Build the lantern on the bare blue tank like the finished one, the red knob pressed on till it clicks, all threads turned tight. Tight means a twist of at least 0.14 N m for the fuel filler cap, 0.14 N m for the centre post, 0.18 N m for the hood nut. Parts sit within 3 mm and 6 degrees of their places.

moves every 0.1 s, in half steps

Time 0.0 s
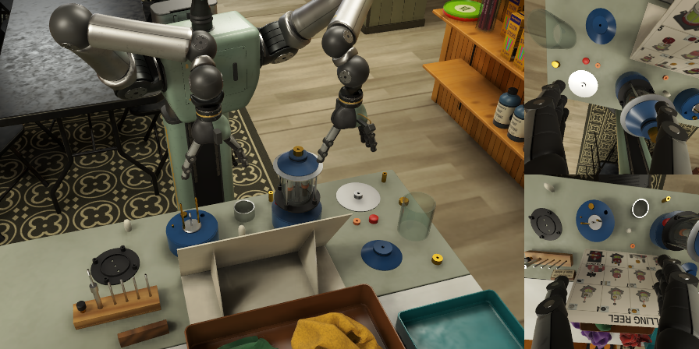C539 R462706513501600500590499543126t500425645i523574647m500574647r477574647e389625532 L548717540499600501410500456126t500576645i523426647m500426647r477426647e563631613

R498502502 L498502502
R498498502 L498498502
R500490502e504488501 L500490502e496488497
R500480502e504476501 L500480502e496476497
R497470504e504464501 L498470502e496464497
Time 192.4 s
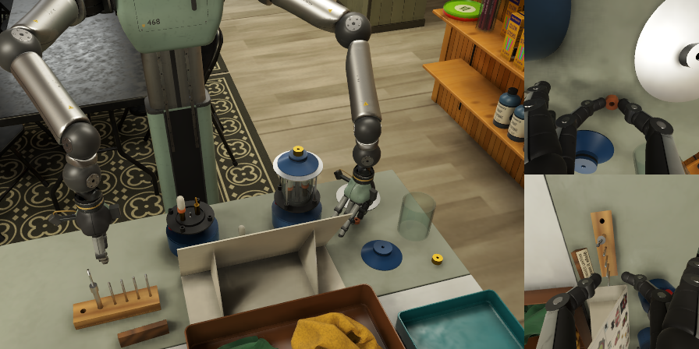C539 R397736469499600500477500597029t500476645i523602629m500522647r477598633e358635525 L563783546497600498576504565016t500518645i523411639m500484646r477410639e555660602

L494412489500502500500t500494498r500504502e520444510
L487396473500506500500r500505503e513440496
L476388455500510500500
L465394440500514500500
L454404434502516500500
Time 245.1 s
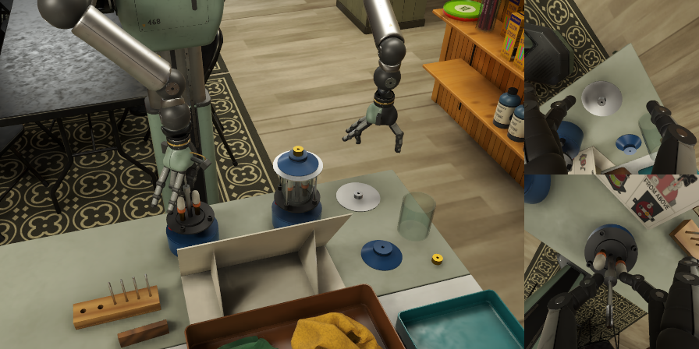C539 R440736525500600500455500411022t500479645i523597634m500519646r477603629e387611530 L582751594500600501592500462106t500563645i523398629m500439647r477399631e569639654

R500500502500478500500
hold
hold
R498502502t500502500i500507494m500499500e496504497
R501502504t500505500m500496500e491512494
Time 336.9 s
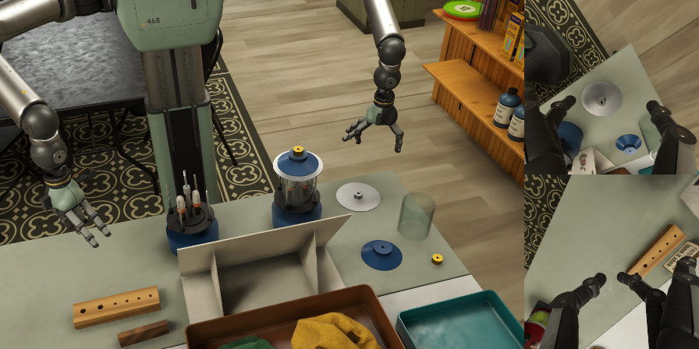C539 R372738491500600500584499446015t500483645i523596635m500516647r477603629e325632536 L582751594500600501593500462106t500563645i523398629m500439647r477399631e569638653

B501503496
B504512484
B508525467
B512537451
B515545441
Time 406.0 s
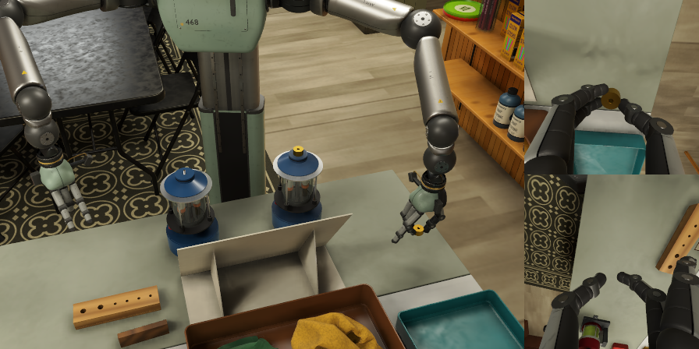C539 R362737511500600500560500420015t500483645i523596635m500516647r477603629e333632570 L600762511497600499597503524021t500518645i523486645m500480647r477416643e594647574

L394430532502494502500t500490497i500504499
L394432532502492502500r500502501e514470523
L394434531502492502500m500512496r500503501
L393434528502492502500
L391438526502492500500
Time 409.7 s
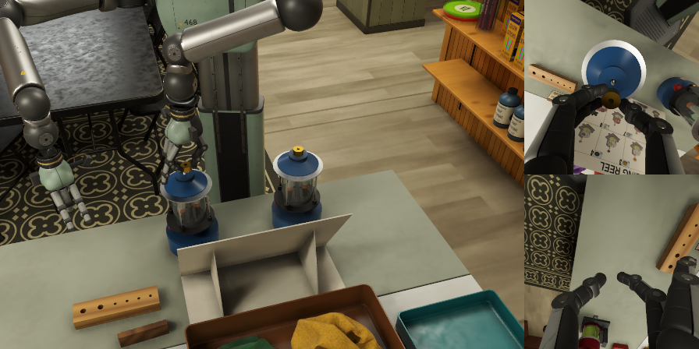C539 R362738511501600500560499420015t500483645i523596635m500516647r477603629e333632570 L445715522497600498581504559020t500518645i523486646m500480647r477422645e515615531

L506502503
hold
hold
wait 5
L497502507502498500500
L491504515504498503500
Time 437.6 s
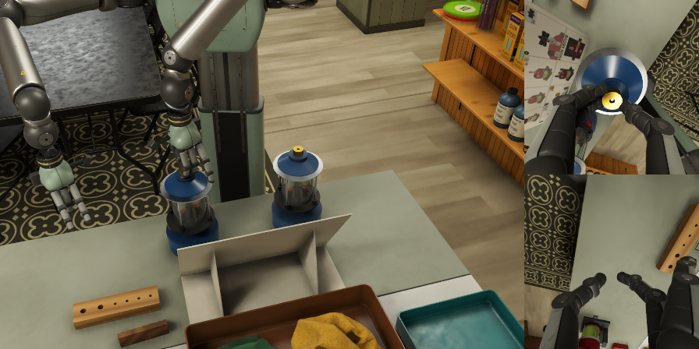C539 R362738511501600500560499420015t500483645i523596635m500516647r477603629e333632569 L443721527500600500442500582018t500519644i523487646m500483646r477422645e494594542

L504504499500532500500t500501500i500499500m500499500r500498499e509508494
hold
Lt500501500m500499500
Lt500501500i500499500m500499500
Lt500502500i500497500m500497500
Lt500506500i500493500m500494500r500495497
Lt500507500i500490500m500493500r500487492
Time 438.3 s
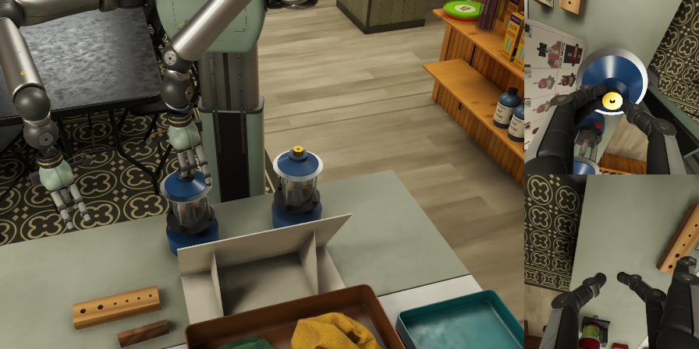C539 R362738511501600500560499420015t500483645i523596635m500516647r477603629e333632570 L443721527500600500448500585024t500521644i523483646m500480646r477419644e495595541

Lt500508501i500489501m500493501r500485491
Lt500507501i500491501m500494501r500484490
L501502504500488500500t500503501r500490492e510512490
L499502504500444500500t500499500i500499500r500493494e527532477
L497502504500402500500t500497500i500503500m500497501
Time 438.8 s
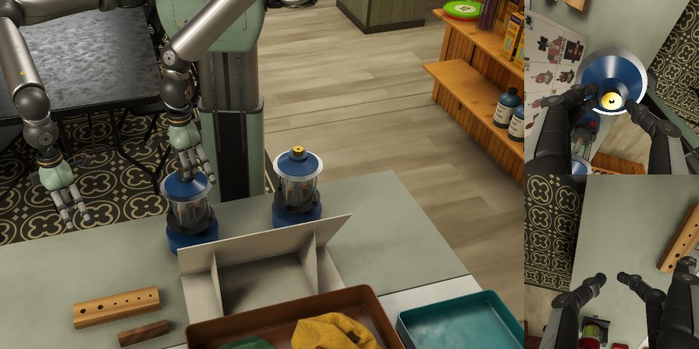C539 R361738511501600500560499420015t500483645i523596635m500516647r477603629e333632570 L442721527500600500434500575038t500528645i523473647m500473647r477402633e498598539

L497502504500384500500m500502500
L495500503498382500500m500503500
L493500505498382500500m500504500
L493500503500380502500
L496502499500380502500
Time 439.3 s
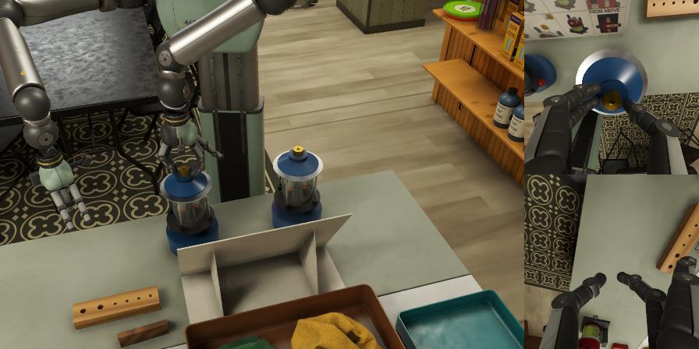C539 R362738511501600500560499420015t500483645i523596635m500516647r477603629e333632570 L441721528500600500401500487034t500526645i523476647m500475647r477401633e503608534

L496502497500380500500r500496496e508528489
L497502495500380500500
L497502495500380500500m500502499e505522493
L499500496500380502500m500503499
L501500494500382502500m500504499e507520495
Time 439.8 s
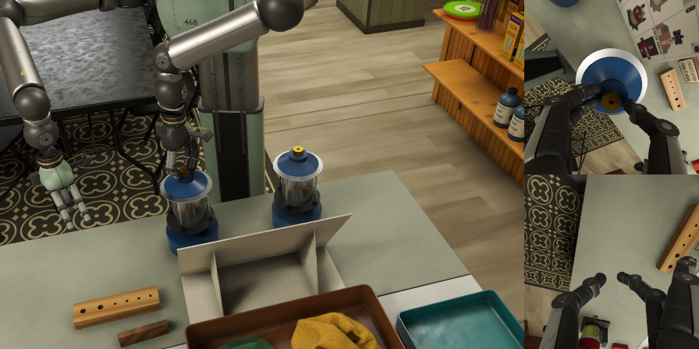C539 R362738511501600500560499420015t500483645i523596635m500516647r477603629e333632570 L440721526500600500479500402034t500526645i523476647m500474647r477402633e505616531

L503502494500382500500r500496496
L505500493500382500500m500504499
L507502495500380500500m500505499e509516496
L509502498500382500500e502492500
L509502498500382500500m500506499r500496496e502494500
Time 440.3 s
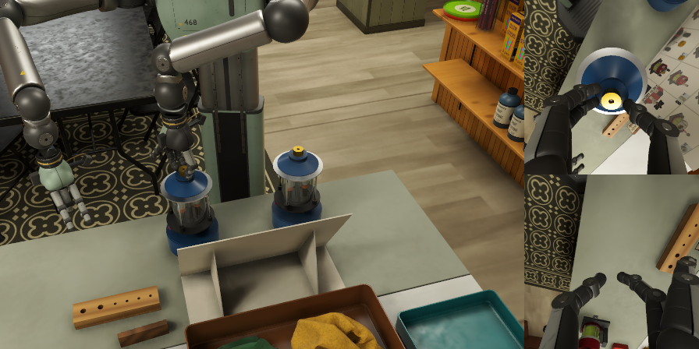C539 R362738511501600500560499420015t500483645i523596635m500516647r477603629e333632570 L440721525500600500578500437033t500526645i523476647m500475647r477402633e507621530

L508502500500382502500m500504499e504494501
L510502502500380502500m500499500e508500500
L509500504500380500500t500498500i500502500m500501500e509510498
L509502506502380500500t500495500i500505500m500504501e506502499
L507502505500390502500m500504500e506500499
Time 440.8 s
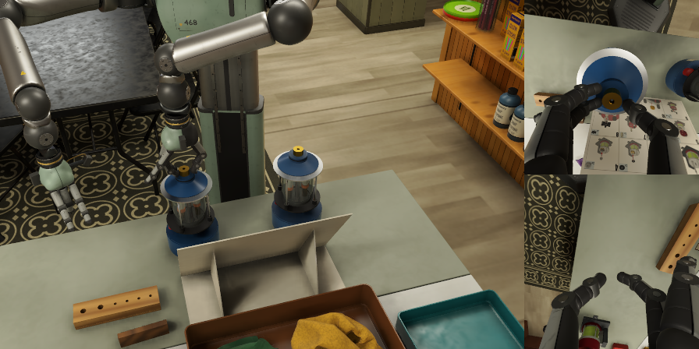C539 R362738511501600500560499420015t500483645i523596635m500516647r477603629e333632570 L442721525500600500595500531029t500525645i523477646m500479646r477402633e510622530

L505502505500436500500t500495500i500505500m500504500e502494500
L503502505t500501500i500505500m500504500
L504502503500498500500t500498500i500501500m500502500e495482503
L502502502500510500500t500494498i500503499m500505499r500497498e493476505
L502502502500548500500t500489496i500505497m500508497r500501500e489474506
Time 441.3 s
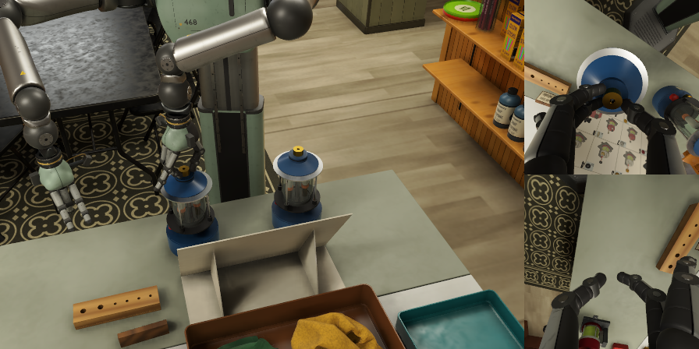C539 R362738511501600500560499420015t500483645i523596635m500516647r477603629e333632570 L443721525500600500577500564023t500522645i523483646m500482647r477402633e509619530

L500502500500586500500t500491497i500504498m500507497r500504503
L498502502500602500500i500504499m500508497r500506504
L497502504500596500500t500494498i500505499m500509497r500507505
L499502504500558500500t500493498m500510497r500507504
Lt500492498i500506498r500507504
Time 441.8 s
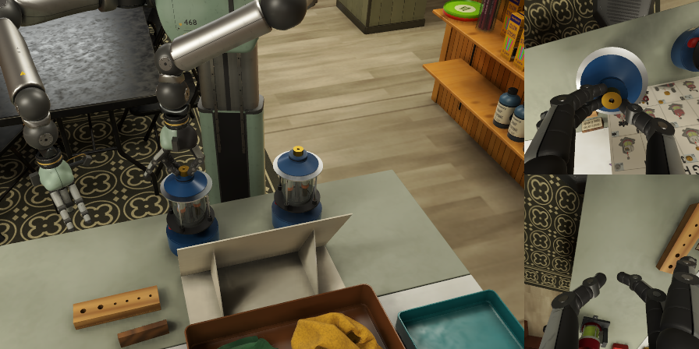C539 R361738511501600500560499420015t500483645i523596635m500516647r477603629e333632570 L441721524500600500600500495019t500518644i523485645m500482646r477409638e506614531

Lt500491497m500511497r500507504
L505502505500500500500t500490497i500506498r500506504
Lt500493498i500505499m500508498r500503502
Lt500498499i500501499m500502499r500499499
L503502505t500501500i500499500m500500499r500496497
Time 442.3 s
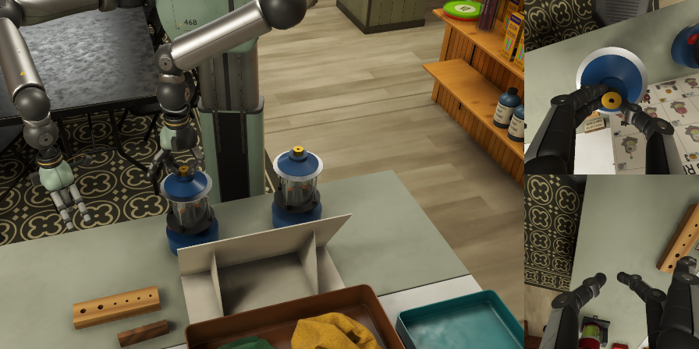C539 R362738511501600500560499420015t500483645i523596635m500516647r477603629e333632570 L441721524500600500600500493019t500518644i523485646m500482647r477416642e506614531

L503502505500498500500t500501500m500499500
L503502505500488500500t500501500i500499500
L505502505500450500500t500502500i500499500m500499500
L507502505500414500500t500504500i500496500m500497500
L507502505500398500500t500505500m500496500
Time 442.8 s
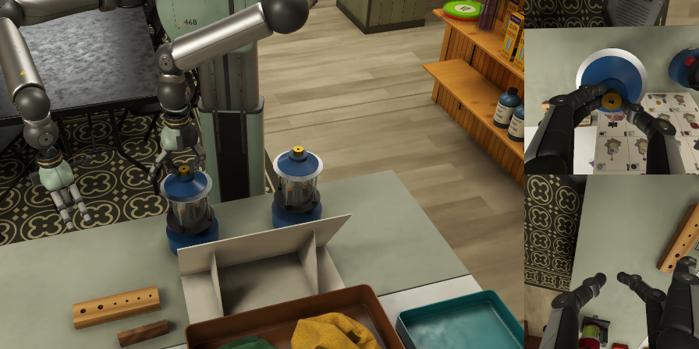C539 R362738511501600500560499420015t500483645i523596635m500516647r477603629e333632570 L442721525500600500598500518023t500521644i523483646m500480647r477412639e508617531

L507502503500406500500m500496500
L506502503500442502500t500502500i500498500r500498499
Li500498500m500499500r500496498
L502500502500498500500t500499500
hold
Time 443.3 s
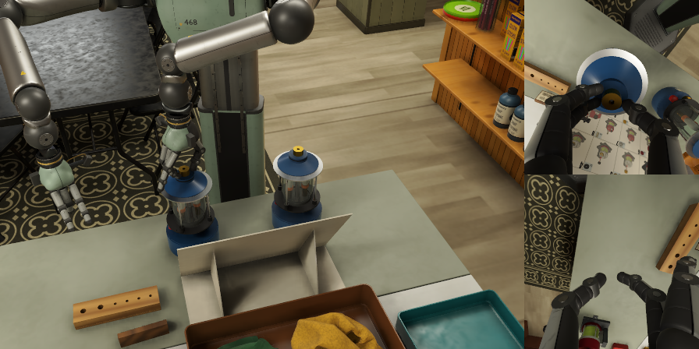C539 R362738511501600500560499420015t500483645i523596635m500516647r477603629e333632570 L443721525500600500575500566031t500525644i523479646m500476646r477409637e510622530

Li500499500r500497498
Lt500501500i500498500r500494495
Li500498501r500492494
L504502501t500499500i500500501m500502500r500491493
Lt500495501i500504501m500505501
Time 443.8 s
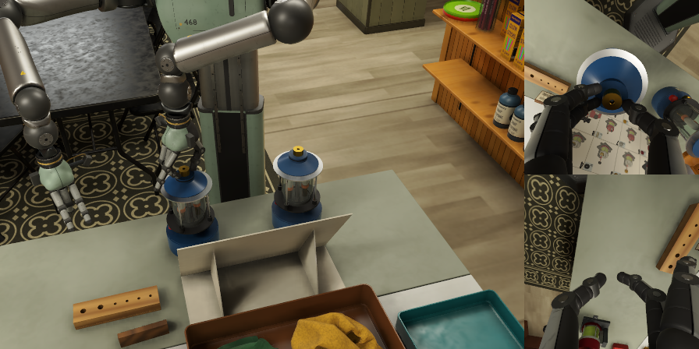C539 R362738511501600500560499420015t500483645i523596635m500516647r477603629e333632570 L443721525500600500575500566031t500525644i523477646m500477646r477401632e510622530

Lt500491500i500509500m500508500
Lt500490500i500510500m500510500
Lt500495498i500503498m500503498r500501501
Li500500499r500503503
Lt500492497i500504498m500508497r500504504
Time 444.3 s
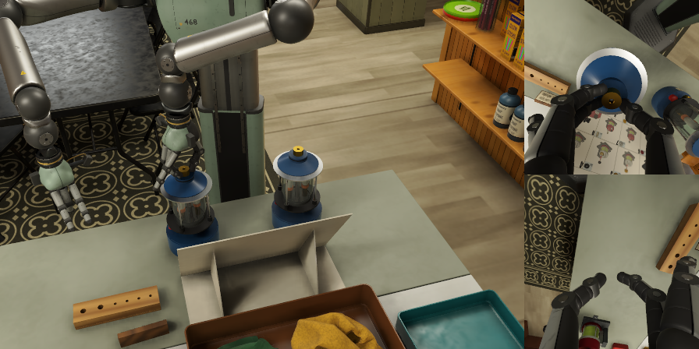C539 R362738511501600500560499420015t500483645i523596635m500516647r477603629e333632570 L443721525500600500575500566021t500520645i523484646m500481646r477398630e510622530

L502502502
Lt500491498i500506499m500509499
Lt500490497m500510498
Lt500489497i500505499
Lt500488496i500506498m500511497r500501501
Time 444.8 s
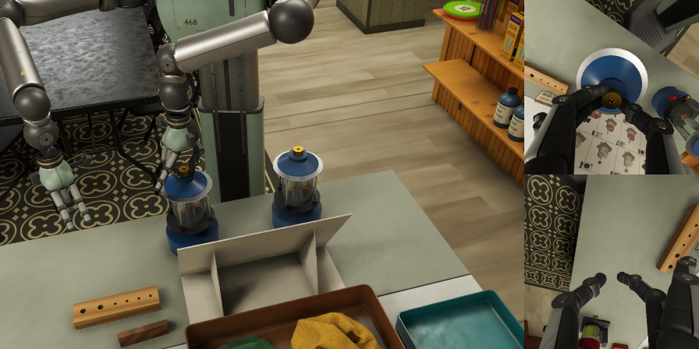C539 R362738511501600500560499420015t500483645i523596635m500516647r477603629e333632570 L443721525500600500575500566020t500519645i523486646m500482647r477402633e510622530

L502504502
L502504502500506500500t500487495i500507497m500512496
L502506502500524500500
L500506502500542500500t500485494i500508497m500513495r500501501
L500506502500552500500
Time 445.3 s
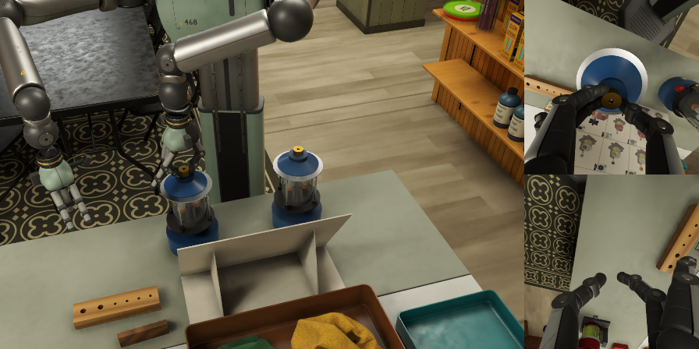C539 R362738511501600500560499420015t500483645i523596635m500516647r477603629e333632570 L442721525500600500587500549019t500518645i523487645m500482647r477403634e510621530

L500506502500554500500t500484494i500509497m500515495
L500506502500554500500
L500506502498554500500t500483493i500510496m500516494r500501501
L500506502498554500500
L500506502500554500500t500481492i500511495m500517494r500502501
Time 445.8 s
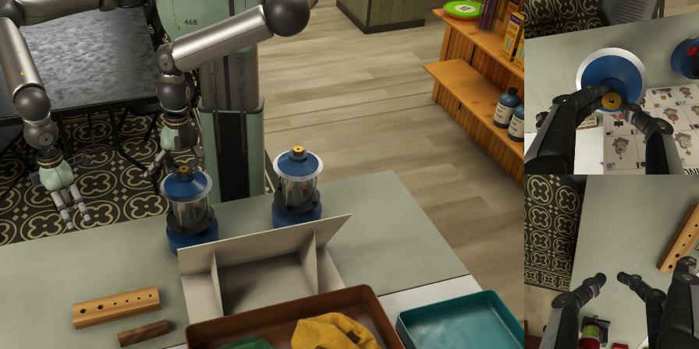C539 R362738511501600500560499420015t500483645i523596635m500516647r477603629e333632570 L441721524500600500600500502019t500518645i523487645m500482647r477404635e508618530

L502506502500554500500
L501506504500554500500t500480492i500513495m500518494
L501506504500554498500t500479491m500519493r500504503
L501506504500554498500i500514494m500520492r500506504
L501508504500554500500t500478490
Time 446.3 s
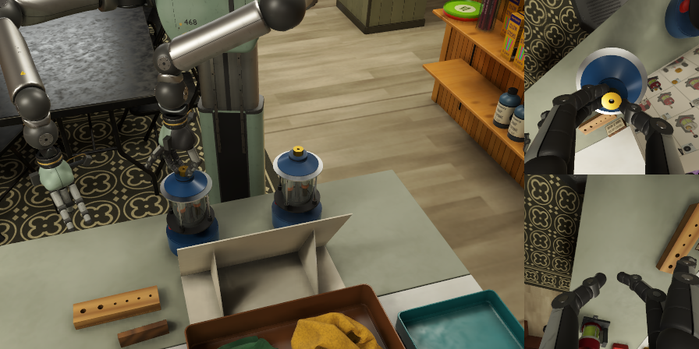C539 R362738511501600500560499420015t500483645i523596635m500516647r477603629e333632570 L440721524500600500589500455018t500518645i523488645m500482647r477409638e506615531

L503506505500554500500
L503506505500554500500t500476489i500516493m500521492r500503502
L503506505500554500500
L503508505498554500500t500475488i500517492m500523491r500503502
L503508507498554498500
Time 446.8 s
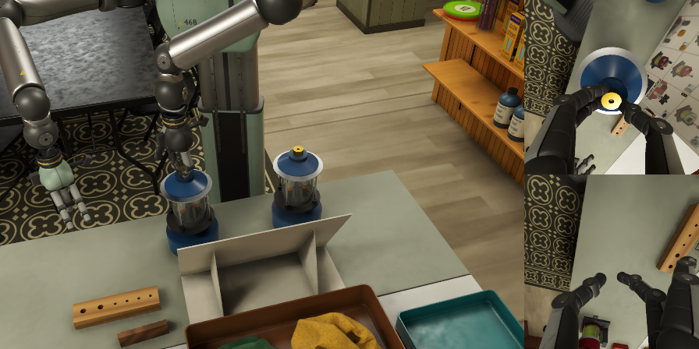C539 R362738511501600500560499420015t500483645i523596635m500516647r477603629e333632570 L440721525499600500557500418018t500518644i523488645m500482646r477413641e504612532

L505506505500554498500t500474487i500518491m500524490
L505506505500554498500
L505506505500554500500t500472486i500519491m500525490
L507508505500554500500
L507508505498554500500t500471485i500520490m500526489r500501500
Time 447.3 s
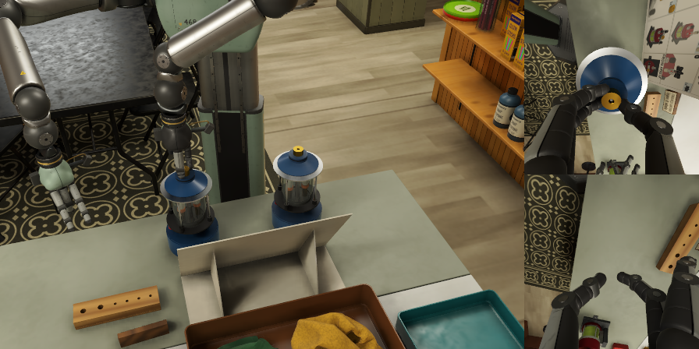C539 R361738511501600500560499420015t500483645i523596635m500516647r477603629e333632570 L439721526499600500517500401018t500517644i523488645m500482646r477414642e502609534

L507506505498552498500
L507506503500540498500t500470483i500521489m500527488r500502501
L507508503500526498500t500469483i500522489m500528488r500504502
L507508503500520500500
L504502503500500500500t500468482i500523488m500529487r500504502
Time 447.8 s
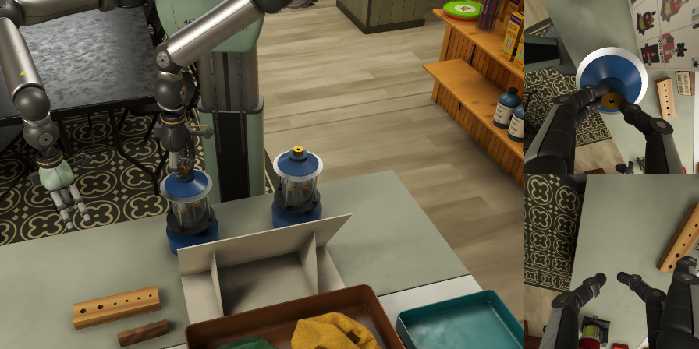C539 R361738511501600500560499420015t500483645i523596635m500516647r477603629e333632569 L439721526500600500485500401017t500517644i523488645m500482646r477418643e501607535

L504502501500492500500
Lt500467481i500524487m500530486r500502501
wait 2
Lt500469483i500522489m500528488r500502501
Lt500485494i500511496m500513496r500501500
Lt500501500i500500501m500500501r500499500
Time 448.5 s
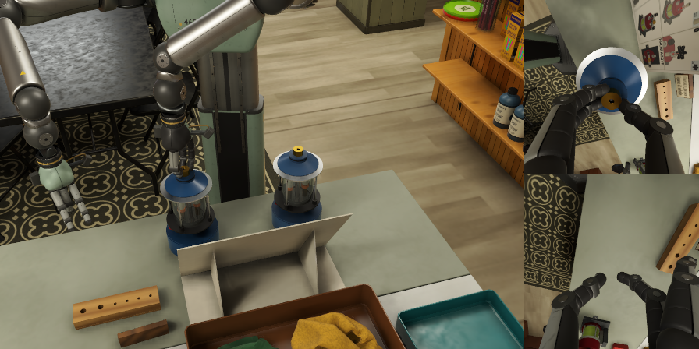C539 R362738511501600500560499420015t500483645i523596635m500516647r477603629e333632570 L439721526500600501489501401019t500518645i523487646m500482647r477421645e501607534

Li500499500m500499500
Lr500499500
Lt500500499i500499499m500499499
Lt500501500i500498500m500498500
Lt500506500i500493500m500495500r500496498
Lt500510500i500487500m500491500r500488493
Lt500511500i500488501m500490500r500483489
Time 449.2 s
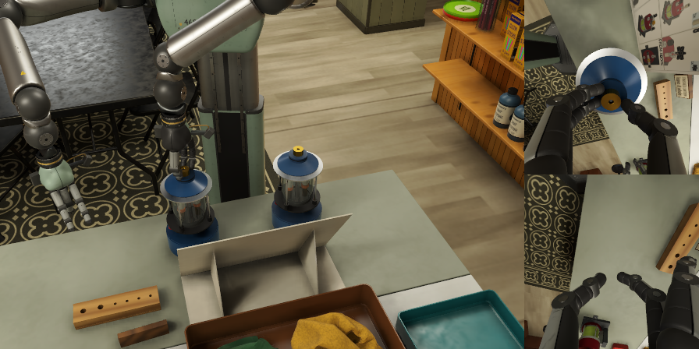C539 R362738511501600500560499420015t500483645i523596635m500516647r477603629e333632570 L439721526500600500489500401028t500523645i523481645m500477646r477416643e501607535

Lt500506500i500493501m500491500r500484489
Lt500502500r500489492
Lt500499500m500497500r500492494
L502500502m500503500
Lr500498498
Lm500504500
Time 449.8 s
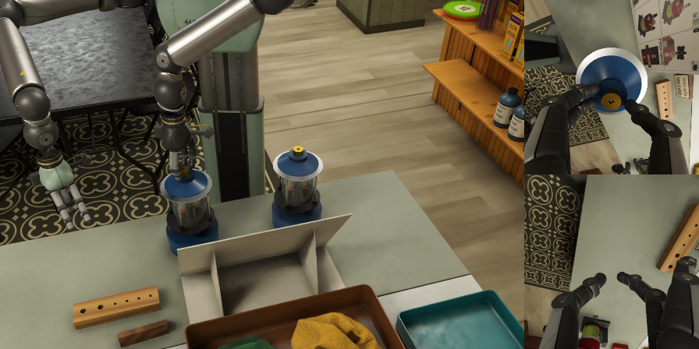C539 R362738511501600500560499420015t500483645i523596635m500516647r477603629e333632570 L439721526500600500489500401041t500529645i523474646m500470646r477399631e501607534

Lr500498498
L502492502r500497497
L502480502
L506464501
L510452500500498500500
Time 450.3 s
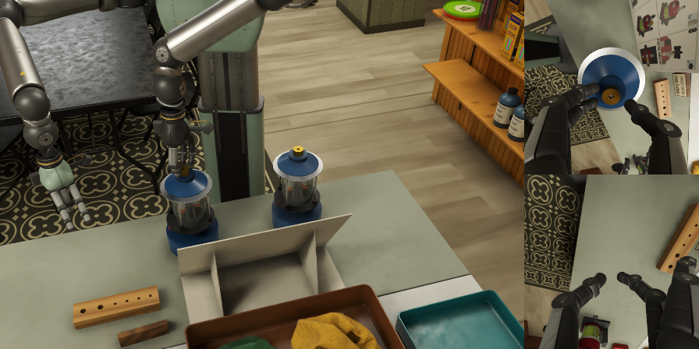C539 R361738511501600500560499420015t500483645i523596635m500516647r477603629e333632570 L439717526500600500489500401038t500528645i523474646m500473646r477400631e502604535

L526452491500492500500
L547464478500486500500
L572478463500480500500e560478504
L591488450500474500500
L600496446500472500500
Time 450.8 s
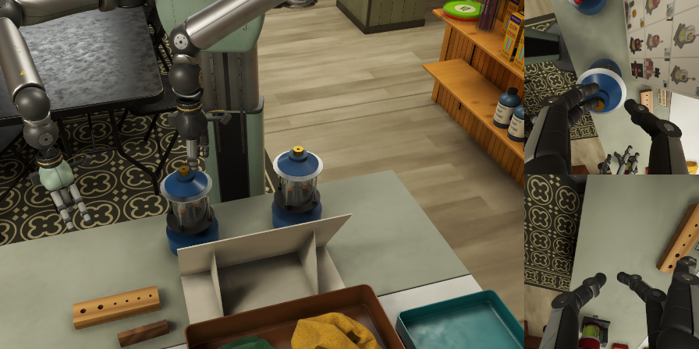C539 R362738511501600500560499420015t500483645i523596635m500516647r477603629e333632570 L451708520499600500501500400038t500528645i523474646m500473646r477400631e517598536

L602504446500470500500
L602506446500470500500
L600508446498470500500e564504508
L600510446498470500500e562510508
L598508444500470500500e564528504
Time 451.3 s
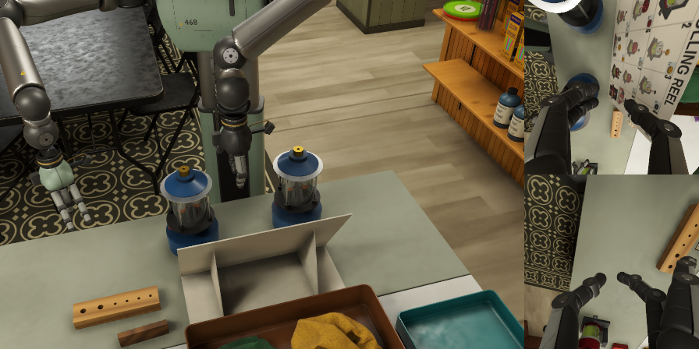C539 R362738511501600500560499420015t500483645i523596635m500516647r477603629e333632570 L481709503499600500532500405038t500528645i523474646m500473646r477400631e537600537

L591508450500474500500e556530505
L579508458498478500500e546530505
L559506471498484498500e532526502
L538502483500488498500e516514501
L522502490e504502501
